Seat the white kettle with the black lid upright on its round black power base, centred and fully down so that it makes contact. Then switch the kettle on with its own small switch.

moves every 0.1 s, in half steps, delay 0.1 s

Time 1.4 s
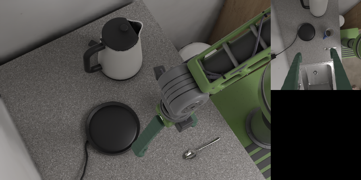C569 R530759312500600500586500551140e607631348

hold
R493500515500492500500
R485502537502480501500
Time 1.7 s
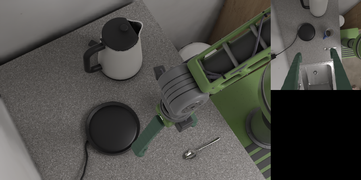C569 R529759313500600500585500553140e606631349

R472504564503466504500
R462506591506452505500
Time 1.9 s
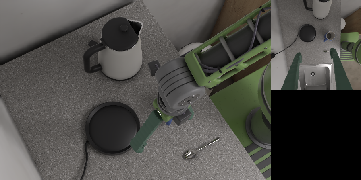C569 R526759320499600501577500563140e606631351

R455506607506442505500
R450506611506440507500
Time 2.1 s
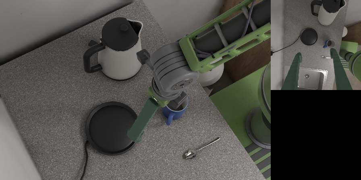C569 R521760331497600502562500579140e604630355

R451506614505440509500
R452506612505438509500
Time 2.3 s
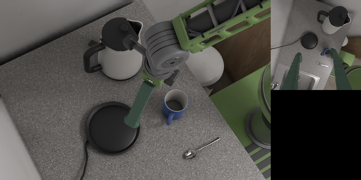C569 R516761344493600502542501591140e603630361

R453506610505438509500
R451508610504440511500
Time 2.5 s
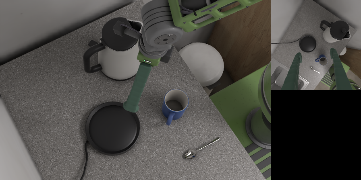C569 R510761356490599501519501598140e602631366

R451508610504440511500
R453510610502438510500
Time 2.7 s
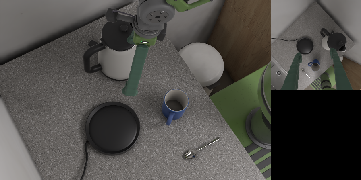C569 R505762369486599498496501600140e600632372

R454510609502440510500
R454510604500444509500
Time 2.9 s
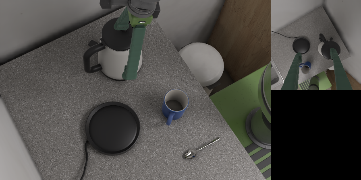C569 R500763381484599494473501596140e597634378

R464508582501454507500
R476508555502468505500
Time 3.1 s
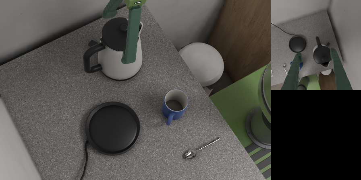C569 R496764391483598490455501590140e593637384

R487504527500484504500
R496500509501494503500
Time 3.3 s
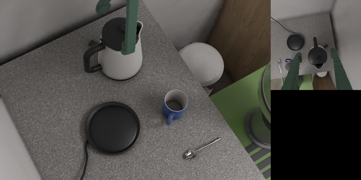C569 R494765394482598489449501586140e592639387

hold
hold
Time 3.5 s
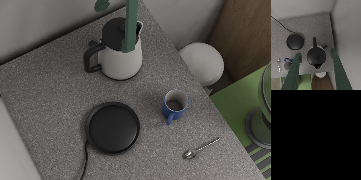C569 R494765395482598489448500586140e592639387

hold
hold
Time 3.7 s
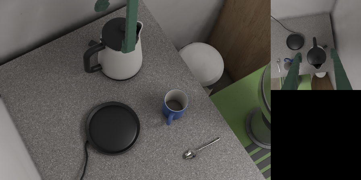C569 R494765395482598489449500586140e592638387

hold
R497524496
R495548496
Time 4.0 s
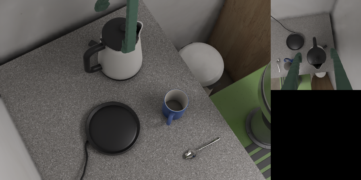C569 R494765394482598489449500586140e591639387

R495566496
R494572495
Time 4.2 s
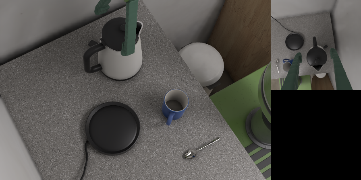C569 R493772394482598489449500586140e588642387

R495566496
R496554498
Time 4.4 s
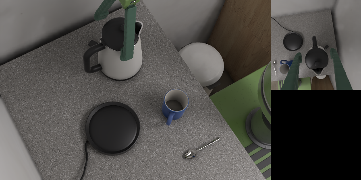C569 R493780393483598489449500586140e585645387

R496540498
R496530498
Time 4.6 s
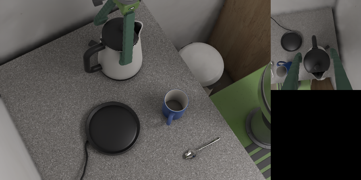C569 R492786393483598489449500586140e583648388

R499518497
hold
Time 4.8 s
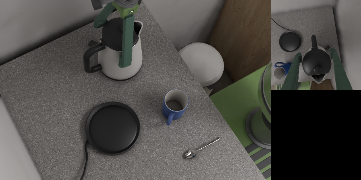C569 R492789393482598489449500586140e582649388

hold
hold
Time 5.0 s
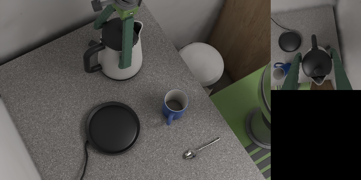C569 R492789393482598489449500586140e582649388

R499500502500500500474
hold
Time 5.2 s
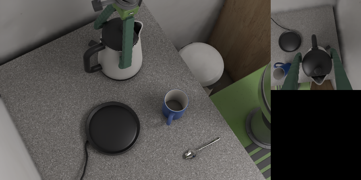C569 R492789393482598489449500586140e582649388

hold
hold
